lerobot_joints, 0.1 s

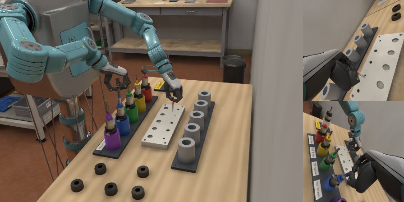R joints 80 47 -106 139 31 -65 71, 330 -96 211, 0 0 -100, 82 57 0, 1, tips 18 34 106, 19 57 108, 7 45 63. L joints 60 27 -87 86 35 -47 46, 509 69 96, 1 0 -100, -88 47 -1, 0, tips 18 -36 106, 19 -53 108, 6 -43 69. Torso joints 476. Base. Camera 805 -1007 702, -31 83 -47, 95 32 -6
{"right_j1.pos": 80.1, "right_j2.pos": 46.9, "right_j3.pos": -105.9, "right_j4.pos": 138.9, "right_j5.pos": 30.5, "right_j6.pos": -64.8, "right_j7.pos": 71.1, "right_grip.pos": 2, "right_thumb_x.pos": 18.2, "right_thumb_y.pos": 34.4, "right_thumb_z.pos": 105.8, "right_index_x.pos": 18.9, "right_index_y.pos": 56.7, "right_index_z.pos": 107.6, "right_middle_x.pos": 6.5, "right_middle_y.pos": 44.9, "right_middle_z.pos": 62.9, "left_j1.pos": 59.9, "left_j2.pos": 27.3, "left_j3.pos": -87.3, "left_j4.pos": 85.6, "left_j5.pos": 35.2, "left_j6.pos": -47.1, "left_j7.pos": 46.3, "left_grip.pos": 0, "left_thumb_x.pos": 17.7, "left_thumb_y.pos": -36.2, "left_thumb_z.pos": 106.0, "left_index_x.pos": 18.9, "left_index_y.pos": -52.9, "left_index_z.pos": 108.0, "left_middle_x.pos": 6.0, "left_middle_y.pos": -43.4, "left_middle_z.pos": 68.8, "t1.pos": 476.4, "forward.pos": 0.0, "left.pos": 0.0, "turn_left.pos": 0.0}

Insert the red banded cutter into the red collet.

{"right_j1.pos": 80.1, "right_j2.pos": 46.9, "right_j3.pos": -105.9, "right_j4.pos": 139.1, "right_j5.pos": 30.6, "right_j6.pos": -64.8, "right_j7.pos": 71.1, "right_grip.pos": 0, "right_thumb_x.pos": 18.8, "right_thumb_y.pos": 38.6, "right_thumb_z.pos": 104.0, "right_index_x.pos": 19.9, "right_index_y.pos": 52.5, "right_index_z.pos": 105.6, "right_middle_x.pos": 6.6, "right_middle_y.pos": 45.0, "right_middle_z.pos": 62.8, "left_j1.pos": 62.7, "left_j2.pos": 33.8, "left_j3.pos": -87.1, "left_j4.pos": 97.6, "left_j5.pos": 38.9, "left_j6.pos": -51.0, "left_j7.pos": 43.9, "left_grip.pos": 0, "left_thumb_x.pos": 18.0, "left_thumb_y.pos": -38.2, "left_thumb_z.pos": 104.7, "left_index_x.pos": 19.1, "left_index_y.pos": -50.7, "left_index_z.pos": 106.7, "left_middle_x.pos": 6.0, "left_middle_y.pos": -43.3, "left_middle_z.pos": 67.2, "t1.pos": 476.4, "forward.pos": -0.1, "left.pos": -0.2, "turn_left.pos": 0.0}
